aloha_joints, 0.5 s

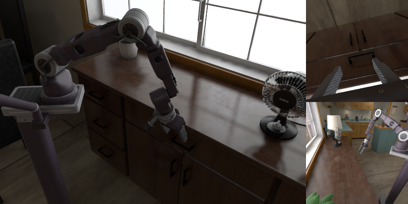R joints 23 59 10 102 60 16 -122, 538 -48 164, 31 30 -90, -71 71 -1, 75. Camera 387 -815 856, 6 82 -57, 100 -7 0
[0.409, 1.024, 0.178, 1.776, 1.050, 0.281, -2.127, 0.68]

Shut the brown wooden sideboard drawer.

[0.346, 0.965, 0.085, 1.797, 0.993, 0.345, -2.028, 1.00]
